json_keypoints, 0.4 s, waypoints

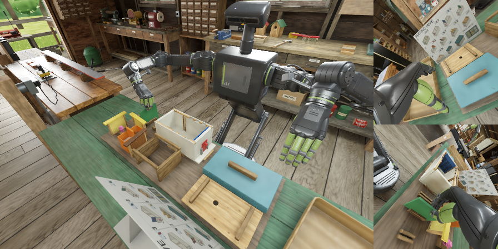R 454 -342 121, 17 0 -99, 1 100 0, 2, tips 15 39 125, 24 56 125, 7 56 126, -10 40 64, -21 39 57. L 451 364 253, 0 0 -100, -100 1 0, 96, tips 15 12 123, 21 -106 124, 4 -106 125, -13 -107 122, -28 -104 102. Base. Camera 917 359 646, -58 -51 -63, -64 77 -4
{"right": {"points": [432.9, -342.2, 239.3, 453.4, -353.2, 121.0, 453.7, -330.9, 121.1], "thumb": [15.3, 38.6, 124.6], "index": [24.1, 56.0, 125.3], "middle": [6.5, 55.9, 125.6], "ring": [-9.8, 40.0, 63.7], "little": [-21.3, 39.5, 57.4]}, "left": {"points": [451.8, 363.9, 372.6, 393.5, 364.3, 252.7, 509.5, 363.4, 252.4], "thumb": [15.1, 12.0, 123.1], "index": [21.1, -105.6, 124.2], "middle": [4.0, -106.2, 125.3], "ring": [-12.6, -106.9, 121.5], "little": [-28.2, -104.4, 102.2]}, "base": [0.0, 0.0, 0.000]}

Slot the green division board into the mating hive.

{"right": {"points": [432.8, -341.9, 280.9, 453.6, -351.7, 162.7, 453.8, -331.7, 162.7], "thumb": [16.1, 46.2, 122.4], "index": [23.3, 52.3, 124.3], "middle": [6.3, 52.5, 124.1], "ring": [-9.8, 40.0, 59.9], "little": [-20.3, 40.5, 54.5]}, "left": {"points": [451.6, 364.2, 372.6, 393.4, 364.6, 252.7, 509.3, 363.7, 252.5]}, "base": [0.1, 0.1, 0.000]}
